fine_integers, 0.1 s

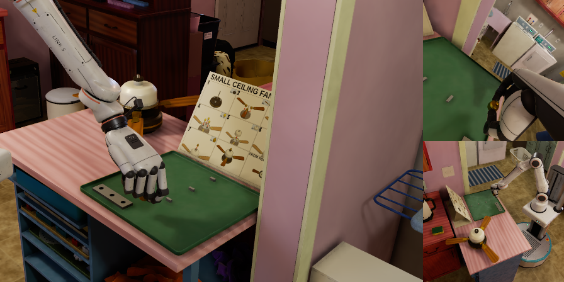R 228 -481 62, 0 -1 -100, -30 -95 1, 10, tips 24 44 154, 25 85 156, 9 64 89, -14 60 79, -31 60 72. Base. Camera -763 -1047 765, 84 33 -42, 39 -92 6
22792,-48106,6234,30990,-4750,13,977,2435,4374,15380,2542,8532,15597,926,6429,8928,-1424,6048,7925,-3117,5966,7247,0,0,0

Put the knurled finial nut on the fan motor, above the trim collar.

22808,-48143,6203,31096,-4674,41,0,2526,4855,15183,2639,7970,15364,928,6385,8954,-1465,6025,7903,-3041,5927,7303,-4,-5,0
